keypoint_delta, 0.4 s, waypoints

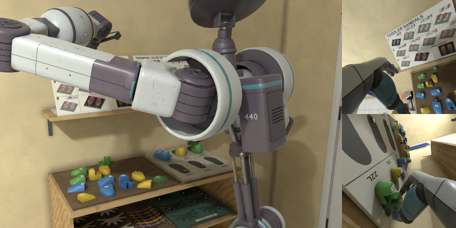R 143 614 1953, -35 75 56, -85 -1 -52, 28, tips 22 24 153, 22 90 155, 8 56 78. L -348 168 1349, 0 100 0, 77 0 -64, 119, tips 22 14 152, 30 -130 154, 6 -130 154. Camera 688, 0 22 98, 100 0 0

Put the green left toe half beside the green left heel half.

R498502498488498493513499509t502525495i504476495m500500500 L500500500
